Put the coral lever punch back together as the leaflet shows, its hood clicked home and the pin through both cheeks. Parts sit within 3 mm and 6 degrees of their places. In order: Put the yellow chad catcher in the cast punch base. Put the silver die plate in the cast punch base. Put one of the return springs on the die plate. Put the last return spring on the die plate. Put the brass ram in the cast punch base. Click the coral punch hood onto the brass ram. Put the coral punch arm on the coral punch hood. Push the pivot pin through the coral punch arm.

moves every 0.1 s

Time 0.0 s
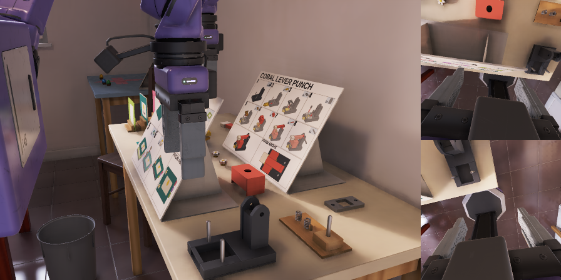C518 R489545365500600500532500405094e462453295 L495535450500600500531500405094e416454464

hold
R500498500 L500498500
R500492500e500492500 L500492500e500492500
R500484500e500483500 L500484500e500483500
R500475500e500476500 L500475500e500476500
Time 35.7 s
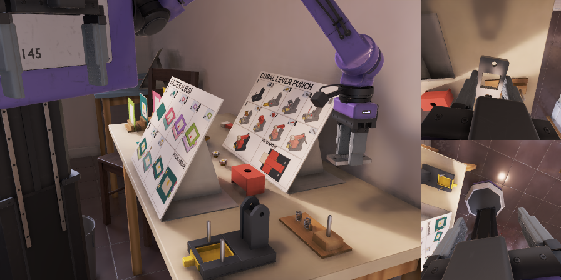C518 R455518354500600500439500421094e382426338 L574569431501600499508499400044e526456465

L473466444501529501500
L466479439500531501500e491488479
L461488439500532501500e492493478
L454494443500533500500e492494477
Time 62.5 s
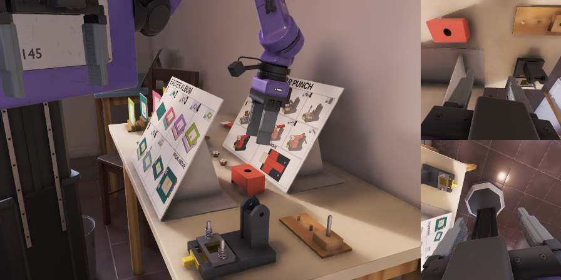C518 R455518355500600500439500421094e382426338 L525560437480598495520499402058e509435477

L504498505
hold
hold
hold
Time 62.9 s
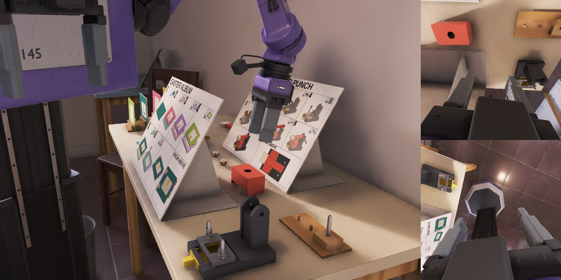C518 R455518354500600500439500421094e382426338 L526559439480598495521500402058e509435478

hold
B500500506
B500500517
B500500530
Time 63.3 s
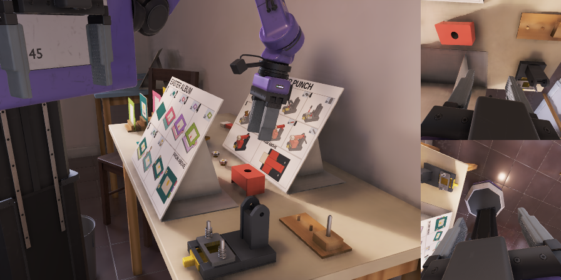C518 R458518355500600500441500419094e384426338 L526559442480598495524500403058e508435480

L500500502 B500500542
R501500502 B500500553
L500500502 B500500561
B500500568
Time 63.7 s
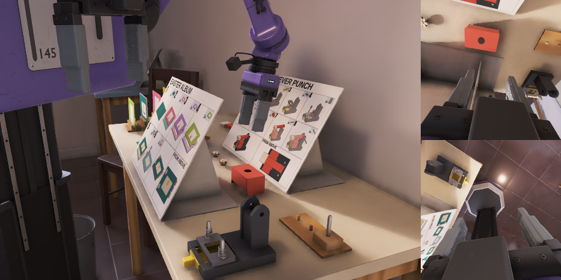C518 R470518365500600500455500411094e398426335 L523559462481598491539500408058e499435494

B500500573
B500500576
B500500577
R500499501 B500500576
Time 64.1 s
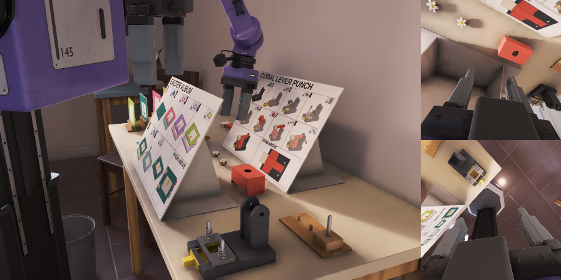C518 R483518380500600500477500403094e420426335 L513559487483598487559500419058e483435513

B500500572
R500500500 B500500567
B500500560
B500500551
